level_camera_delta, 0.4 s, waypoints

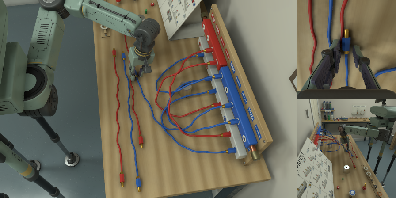R -47 913 669, -18 98 2, 94 17 31, 26. Base. Camera 935, 0 86 52, 100 0 0

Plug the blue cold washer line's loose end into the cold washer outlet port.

R500500500500500500474
